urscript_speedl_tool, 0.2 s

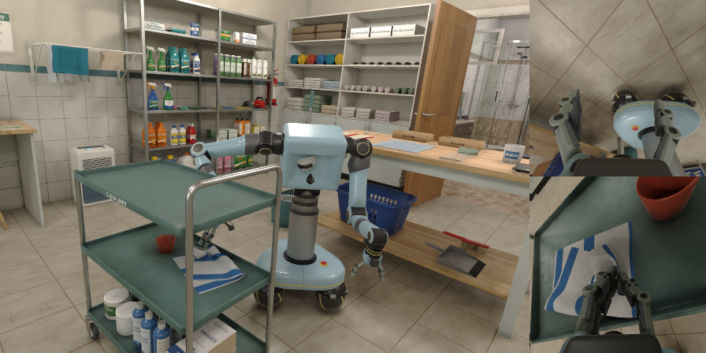R -239 713 1372, -33 71 -62, -47 45 76, 2. L 507 813 1342, 0 97 23, -100 0 0, 104. Camera 1233, 2 27 96, 100 -6 0

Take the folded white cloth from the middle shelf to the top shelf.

speedl(in_tool([0.042, 0.008, 0.060, -0.12, -0.19, -0.38]), a=5) # right
rq_move(255) # right
speedl(in_tool([0.000, 0.000, 0.000, 0.00, 0.00, 0.00]), a=5) # left
rq_move(0) # left
